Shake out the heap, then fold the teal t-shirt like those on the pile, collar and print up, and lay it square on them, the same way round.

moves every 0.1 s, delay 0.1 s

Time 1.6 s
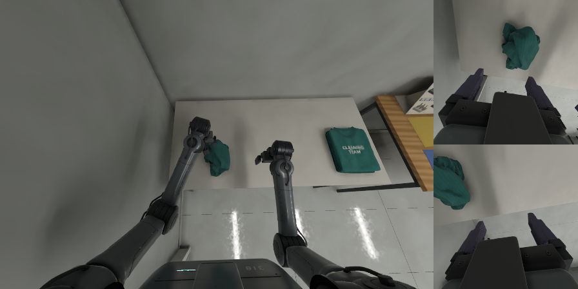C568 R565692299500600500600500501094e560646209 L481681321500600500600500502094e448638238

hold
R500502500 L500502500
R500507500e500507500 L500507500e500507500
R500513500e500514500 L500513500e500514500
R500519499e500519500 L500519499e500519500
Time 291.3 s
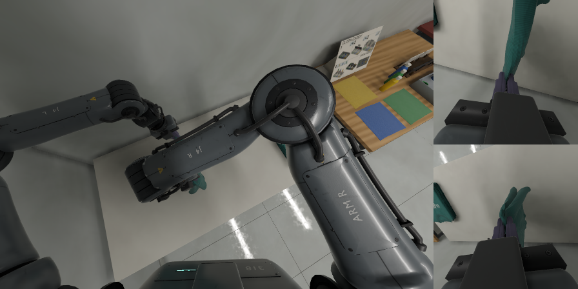C568 R474644271519598508411521460007e522539281 L452644319519598509411521460007e382554271

R500479500e499479500 L500479501e500479500
R500479500e499479500 L500480501e500479500
R500483500e498481500 L500484500e501480501
R500488500e498486500 L500488499e500485500
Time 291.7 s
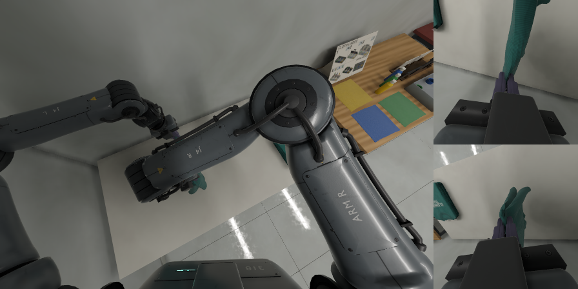C568 R473644271519598508411521460007e522540281 L452645319519598509411521460007e382555271

R500493500e499492499 L500492500e499492501
hold
hold
hold
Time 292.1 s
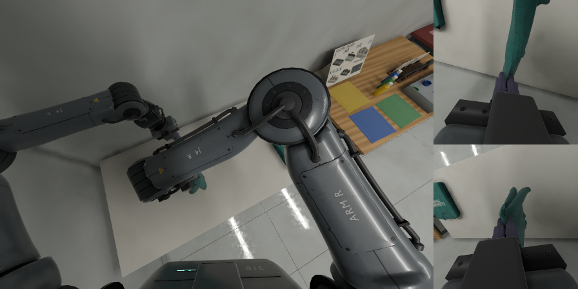C568 R474646271519598508411521460007e522540281 L452646319519598509411521460007e382555271

hold
hold
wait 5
R504499504501498499500 L500499502500498499500
R508499509501495499500 L501499505500495499500
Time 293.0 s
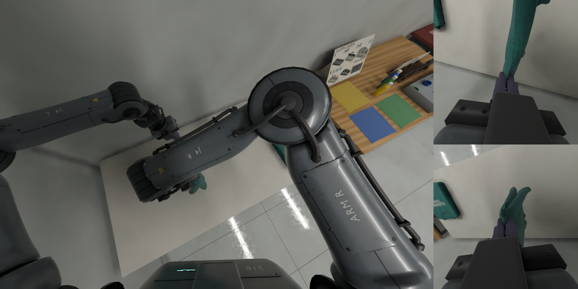C568 R474646272519598508411521460007e522540281 L452646319519598509411521460007e382555271

R513498514501493499500 L502498508501492499500
R516498518501491498500 L502498511501491498500
R517498520501490498500 L502498511501490498500
R517498521501489498500 L502497511501490498500
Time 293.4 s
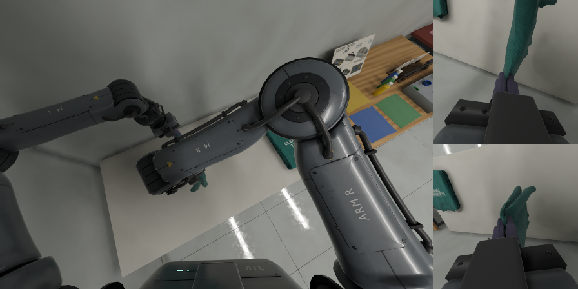C568 R480645278520597512417523450007e525538282 L452645323520597512417523449007e383556272

R518498522501489498500 L503497511501490498500
R517497522501490498500 L502498510501489498500
R517497522502490498500 L503498510502489498500
R517498522502489499500 L503498510502489498500
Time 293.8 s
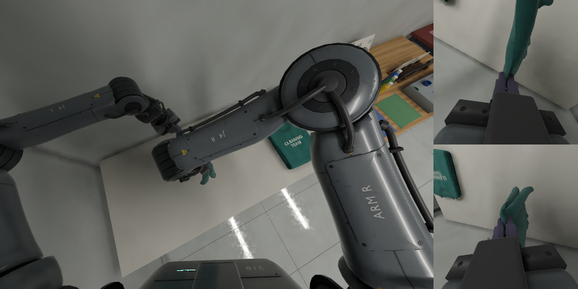C568 R487644288520596517426526438007e532535283 L453644327520597517427526437007e383557272

R517498522502489499500 L503498509502490499500
R516497523502490498500 L503498509501490499500
R516498523501490498500 L503498509501489498500
R515498523501490499500 L504498509502489498500
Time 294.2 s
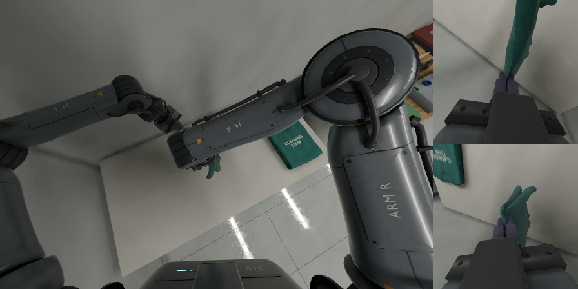C568 R495643297519595523438530427007e538531284 L455644331519596522438529427007e385558273

R515498523502489499500 L505498508502489499500
R515497524502489499500 L505497508502490499500
R515498524502490499500e513492499 L505497508502490499500e506497504
R515498524502490499500 L505498508502489499500
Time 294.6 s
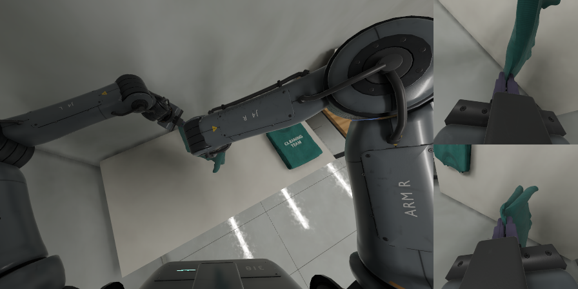C568 R502642308517595527451532419007e545529285 L457643335517595528451532419007e387559275

R514497524502489499500 L505498507502489499500
R513497525502489499500e520501503 L506498507501490499500
R513498525502490499500e524508506 L506498507502490499500
R513498524502490499500e526510506 L506498507502489499500
